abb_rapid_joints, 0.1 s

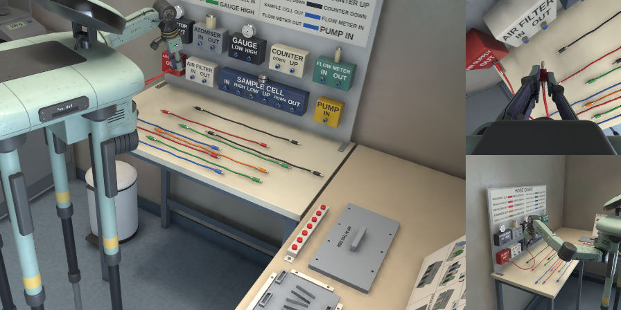R joints -82 105 69 91 -99 -92 6, 716 302 190, 32 5 -95, -29 -95 -14, 12. Torso joints 616. Base. Camera -470 -1131 984, 62 57 -54, 71 -70 8
MoveAbsJ [-82.5,105.2,69.3,90.5,-99.4,-92.2,5.7], vmax, fine, tool0;
g_MoveTo 11.5;
Set_torso [616.4];
Set_base [0.0,0.0,0.0];

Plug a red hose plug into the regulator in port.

MoveAbsJ [-82.8,108.3,69.8,85.3,-97.8,-93.4,2.4], vmax, fine, tool0;
g_MoveTo 0.0;
Set_base [-0.2,-0.1,0.0];
